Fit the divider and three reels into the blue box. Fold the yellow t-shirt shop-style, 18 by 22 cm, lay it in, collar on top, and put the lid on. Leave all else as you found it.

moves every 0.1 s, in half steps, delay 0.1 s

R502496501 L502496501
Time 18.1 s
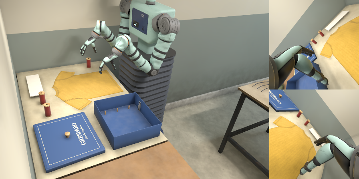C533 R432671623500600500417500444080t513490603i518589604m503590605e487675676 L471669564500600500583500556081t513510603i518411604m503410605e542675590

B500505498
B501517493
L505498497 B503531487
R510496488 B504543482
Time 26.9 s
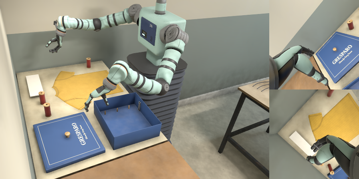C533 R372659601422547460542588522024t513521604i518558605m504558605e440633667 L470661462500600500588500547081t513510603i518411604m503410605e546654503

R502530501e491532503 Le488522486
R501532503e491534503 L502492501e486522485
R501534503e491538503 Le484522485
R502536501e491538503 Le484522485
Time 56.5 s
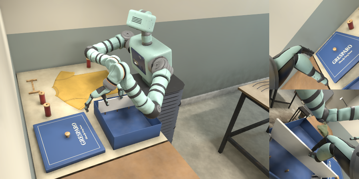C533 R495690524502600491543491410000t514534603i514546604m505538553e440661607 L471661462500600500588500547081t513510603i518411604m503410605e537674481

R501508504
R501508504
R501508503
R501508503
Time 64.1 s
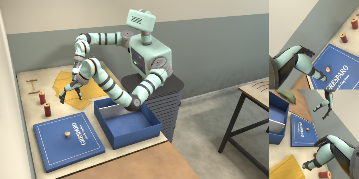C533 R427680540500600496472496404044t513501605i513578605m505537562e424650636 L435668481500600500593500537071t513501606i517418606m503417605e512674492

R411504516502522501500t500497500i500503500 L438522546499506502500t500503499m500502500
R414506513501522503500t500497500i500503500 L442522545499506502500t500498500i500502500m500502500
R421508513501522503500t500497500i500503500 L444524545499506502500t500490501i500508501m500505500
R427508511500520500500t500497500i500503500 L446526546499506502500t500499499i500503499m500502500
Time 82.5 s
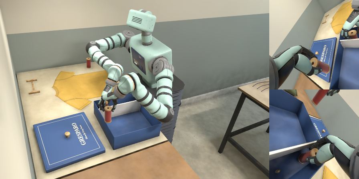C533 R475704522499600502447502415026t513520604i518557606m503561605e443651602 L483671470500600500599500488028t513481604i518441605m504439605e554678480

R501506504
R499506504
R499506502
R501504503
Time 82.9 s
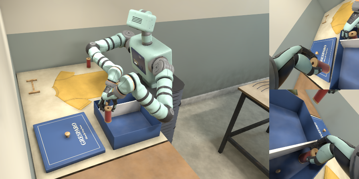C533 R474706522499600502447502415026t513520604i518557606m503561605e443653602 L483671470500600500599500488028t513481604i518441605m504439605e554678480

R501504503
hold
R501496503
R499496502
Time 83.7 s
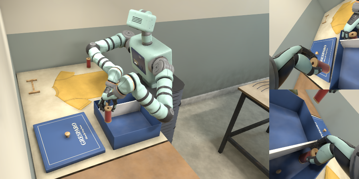C533 R475706522499600502447502415026t513520604i518556605m503561605e443653602 L483671470500600500599500488028t513481604i518441605m504439605e554678480

hold
hold
Rt501510498m501496499
R499498504t500505499i500498500m500498500
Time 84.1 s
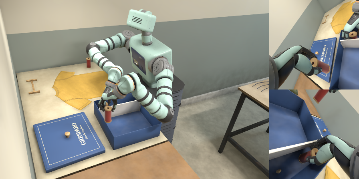C533 R475706522499600502447502415026t513520604i518556605m503561605e443653602 L483671470500600500599500488028t513481604i518441605m504439605e554678480

Rt500499500i500501500m499500500
R501498504m500501500
R501498504t500499500i500502500m500502500
Rt500498500i500502500m500502500
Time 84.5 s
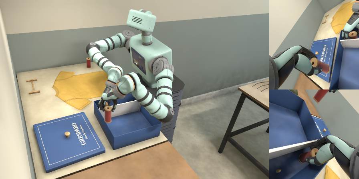C533 R474707523499600502447502415029t513518605i518558606m503562605e443653602 L483671470500600500599500488028t513481604i518441605m504439605e554678480

Rt500497500i500503500m500503500
Rm500501500
Ri500502500m500499500
Ri500503500
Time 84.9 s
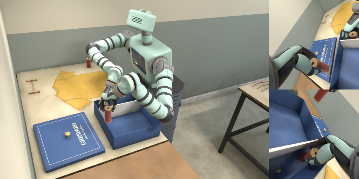C533 R474707523499600502447502415035t513516605i518561606m503565605e443653602 L483671470500600500599500488028t513481604i518441605m504439605e554678480

Rt500501500i500502500
Rt500497500i500505500m500503500
R501496504
hold
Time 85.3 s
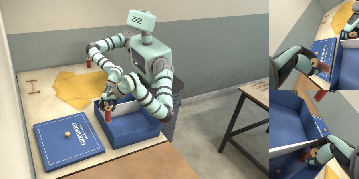C533 R474707523499600502447502415038t513514605i518565606m503565605e443653602 L483671470500600500599500488028t513481604i518441605m504439605e554678480

Lt502490498
hold
hold
R501490503t500499500
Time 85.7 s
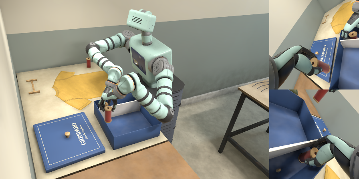C533 R474707523499600502447502415041t513513605i518567606m503567605e443653602 L483671470500600500599500488028t514481605i518441605m504439605e554678480

R501480503t500499500
R501474504m500501500
R501472504
R501474503t500499500i500501500
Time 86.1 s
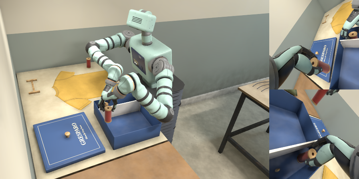C533 R474703523499600502447502415042t512512605i518567606m503567605e443651602 L483671470500600500599500488028t514481605i518441605m504439605e554678480

R501474503
R501478503 Lt499490498
hold
hold
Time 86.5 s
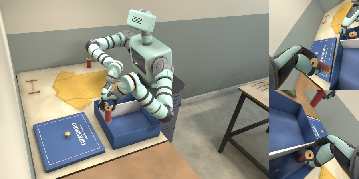C533 R475699523499600502447502415043t512511605i518567606m503567605e442648602 L483671470500600500599500488028t514481605i518441605m504439605e554678480

hold
R499496504
R501490504 L501498503
R501484503e506490502 Le496502507
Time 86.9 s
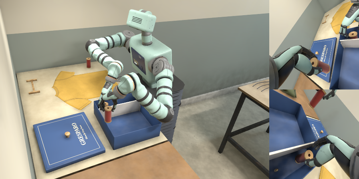C533 R474698523499600502447502415043t512511605i518567606m503567605e442648603 L483671470500600500599500488028t513481605i518441605m504439605e554678480

R501480503e508484502 Le495498511
R503476503e509480505 Le496498513
R503476505e509480505 L501500504e495500515
R501470503e511474505 Le494496519
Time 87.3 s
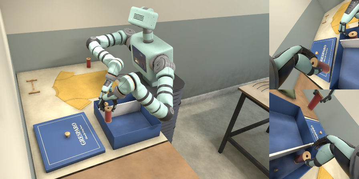C533 R475694523499600502447502415043t512511605i518567606m503567605e444644603 L483671470500600500599500488028t513481605i518441605m504439605e554678482

R499466502e513470506 Le493496521
R501464503e512466508 Le493494523
R501462504497500501500e512466508 Le494494525
R501458504e512464508 Le494492527
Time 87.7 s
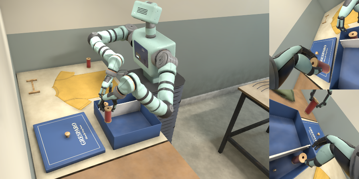C533 R475688523499600502447502415043t512511605i518567606m503567605e446637605 L483671470500600500599500488028t513481605i518441605m504439605e554676486

R501456503500500500500e513464506 Le494490527
R501456503e513464504 Le494488527
R501456503e513462506 Le494486527
R499456502e513462506 Le496486528
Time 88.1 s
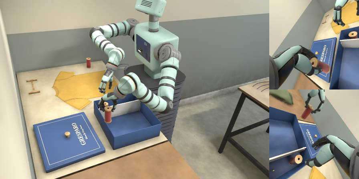C533 R475677523499600502447501415043t512511605i518567606m503567605e449628607 L483671470500600500599500487028t513481605i518441605m504439605e553674492

R501456503e511464505 Le494484527
R501456504e511466505 Le494484527
R499458504e511466505 Le496482526
R499460502e511466504 L501494504e496480526
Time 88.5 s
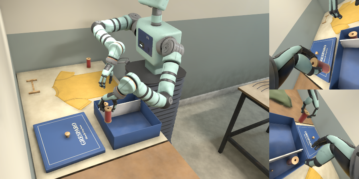C533 R474668523499600502447501415043t512511605i518567606m503567605e451619608 L483671470500600500599500488028t513481605i518441605m504439605e553671498

R501464503e511468504 Le494478525
R501466504e510472503 Le496478526
R501470504e510476503 Le495478522
R501474503e508480502 Le497482516
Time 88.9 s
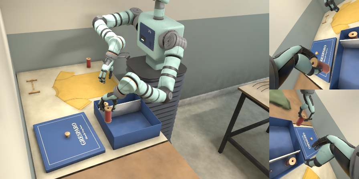C533 R474660523499600502447501415043t512511605i518567606m503567605e453611609 L483671470500600500599500487028t513481605i518441605m504439605e552666504

R501478503e506486500 L501494503e496486511
R499482502e504490501 Le498490508
R499486502e501494503
R501490504e502500501
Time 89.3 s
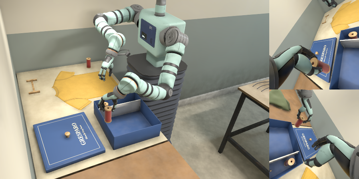C533 R474657523499600502447501415043t512511605i518567606m503567605e454608610 L483671470500600500599500488028t513481605i518441605m504439605e552663507

hold
R501494503501500498500
R501496503
hold
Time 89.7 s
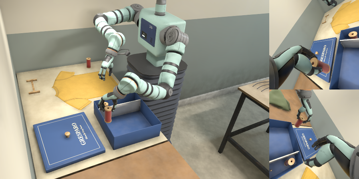C533 R474656523500600502447502415043t512511605i518567606m503567605e454608610 L483671470500600500599500488028t513481605i518441605m504439605e552662507

hold
hold
R507494504498498499500
R517492505495494494500e496524505
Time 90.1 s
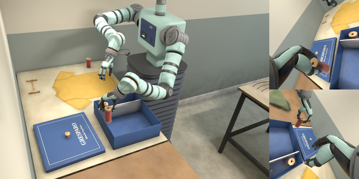C533 R474656523500600502447502415043t512511605i518567606m503567605e454608610 L483671470500600500599500488028t513481605i518441605m504439605e552662507

R525488506493490487500e495548511
R527484508491486482500e495564517
R520472510485486481500e497576524
R505462516477488478500e500592534
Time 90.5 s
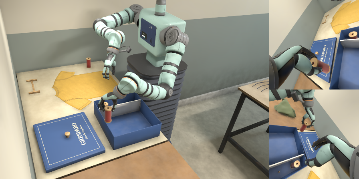C533 R479654523508600498454502411044t512511605i518567606m503567605e453616612 L483671470500600500599500488028t513481605i518441605m504439605e552662507

R480456525474494477500e505606544
R444456537469502480500e515616553
R403466556467514484500e527622563
R363484585470526489500e540622573
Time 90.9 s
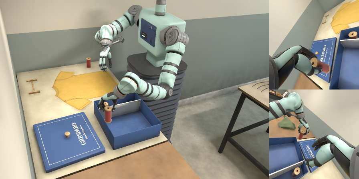C533 R472644529526594476456489411044t512511605i518567606m503567605e454639622 L483671470500600500599500488028t513481605i518441605m504439605e552662507

R334514622475538492500e556620582
R324550663486550498500e571612589
R328582704499558502500e582600593
R351606743511562504500e591584591
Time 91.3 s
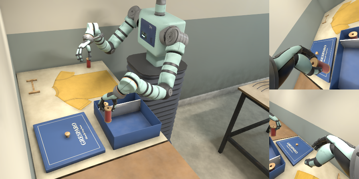C533 R435650558519587454430479432044t512511605i518567606m503567605e466665640 L483671470500600500599500488028t513481605i518441605m504439605e552662507

R389622769525564501500e599570592
R434620779535560501500e599552585
R477606776542554498500e596536576
R510588757544548495500e589524565
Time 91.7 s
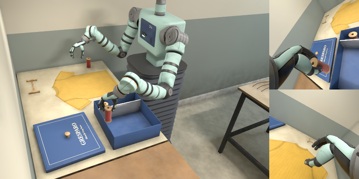C533 R414676618499594467407488466044t512511605i518567606m503567605e487681661 L483671471500600500599500488028t513481605i518441605m504439605e552662507

R532564721542540494500e578514553
R542542676538530493500e561506540
R539524625529522494500e544502528
R526512573518512495500e525500514
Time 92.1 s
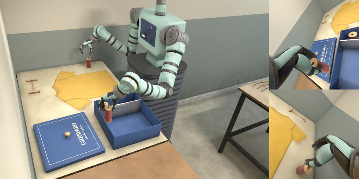C533 R421689663499600495400498491044t512511605i518567606m503567605e505684673 L483671471500600500599500488028t513481605i518441605m504439605e552662507

R512504529e507500504
R502498507503502499500
hold
hold
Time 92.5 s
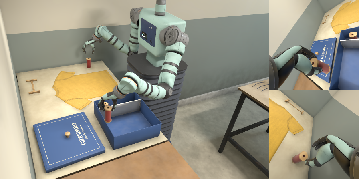C533 R423690670500600500400500495044t512511605i518567606m503567605e508684675 L483671471500600500599500488028t513481605i518441605m504439605e552662507

R502498501
hold
R502498501
hold
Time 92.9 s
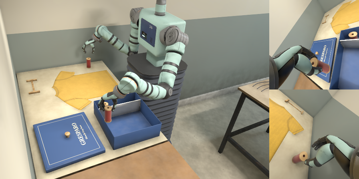C533 R423690669500600500400500495044t512511605i518567606m503567605e508684675 L483671471500600500599500488028t513481605i518441605m504439605e552662507

R502500501 Lt499490498
hold
hold
hold
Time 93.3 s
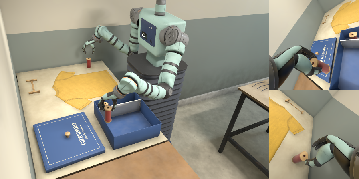C533 R423691669500600500400500495044t512511605i518567606m503567605e508684675 L483671471500600500599500488028t512481604i518441605m504439605e552662507

L505494525
L509492547500498500500
L511492558
L512490562500498500500
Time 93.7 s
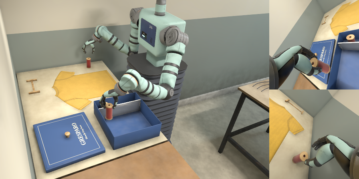C533 R423691669500600500400500495044t512511605i518567606m503567605e508684675 L484670475500600500599500488028t512481604i518441605m504439605e554664508

L511490564e519520520
L510492568502498501500e516520522
L510490570e519516519
L511490573502498501500e518514516
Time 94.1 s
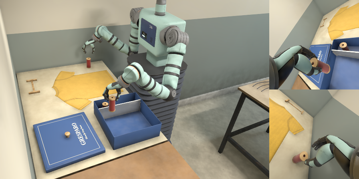C533 R423691669500600500400500495044t512511605i518567606m503567605e508684675 L486668491500600499600500491028t512481604i518441605m504439605e559668513

L512492571502496501500e516514515
L510494570e515512513
L508494568500498500500e512510514
R500496500 L509496566500496500500e510510516
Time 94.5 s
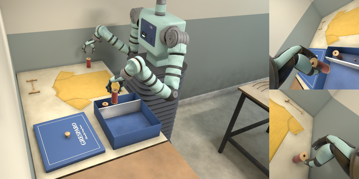C533 R423691669500600500400500495044t512511605i518567606m503567605e508684675 L488667505499600499600501493028t512481604i518441605m504439605e563671516

L510498562e508510515
Rt500499500i500501500m500501500 L509500557502498501500e507512517
R501500503e503498511 L507504550502496501500e504512520
R501502503t500498500i500502500m500502500e506498521 L507508546502496501500e505514525
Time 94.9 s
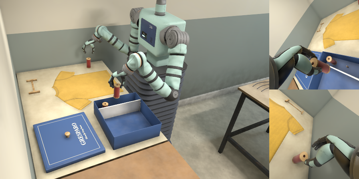C533 R423691669500600500400500495044t512511605i518568606m503568605e508684675 L490668520499600499600501496028t512481604i518441605m504439605e565674520

R501506503t500498500i500502500m500502500e506496523 L506512542502496501500t501490498e506516529
R501508503t500497500i500502500m500502500e507496523 L506516535
R499508502t500497500i500503500m500503500e507496523 L503520530500498500500
R499510502e507496523 L502522526500496500500
